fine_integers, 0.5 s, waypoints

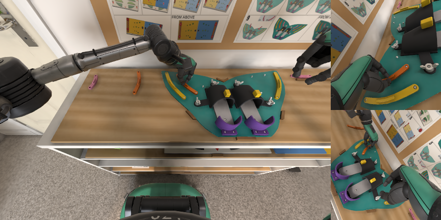R 416 -349 184, -1 0 -100, 85 52 -1, 5, tips 15 32 124, 15 61 125, 6 44 74, -10 40 66, -21 39 59. L 557 -81 36, 2 -4 -100, -59 80 -4, 0, tips 15 -39 124, 16 -56 124, 6 -45 63, -10 -43 56, -22 -42 51. Base. Head 0 43. Camera 173 0 384, 57 0 -82, 0 -100 0
41585,-34912,18376,-15276,-27356,27,545,1476,3217,12443,1537,6137,12548,587,4388,7418,-986,4024,6620,-2139,3906,5944,55711,-8078,3595,-9776,29819,-724,0,1528,-3890,12366,1625,-5558,12435,649,-4521,6257,-1038,-4293,5625,-2194,-4163,5118,0,0,0,-3,7479

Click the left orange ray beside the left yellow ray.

41511,-35004,18297,-15273,-27351,32,84,1519,3542,12363,1598,5761,12447,573,4395,7434,-989,4025,6562,-2072,3918,5890,55768,-8108,3331,-9773,29807,-785,441,1520,-3417,12357,1522,-6121,12432,642,-4534,6307,-1051,-4322,5610,-2138,-4082,5216,1,21,0,-64,7310
